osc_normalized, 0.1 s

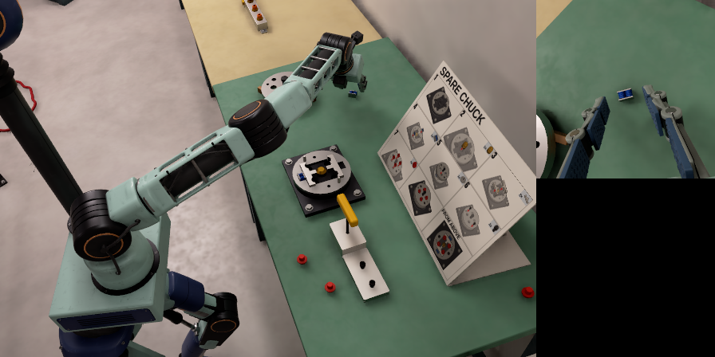R 617 558 66, 23 51 -83, 91 -42 -1, 50. Base. Camera 416 -611 1015, -5 66 -75, 99 -6 -12

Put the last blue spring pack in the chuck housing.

[0.000, 0.000, 0.000, 0.000, 0.000, 0.000, 0.28, 0.000, 0.000, 0.000]
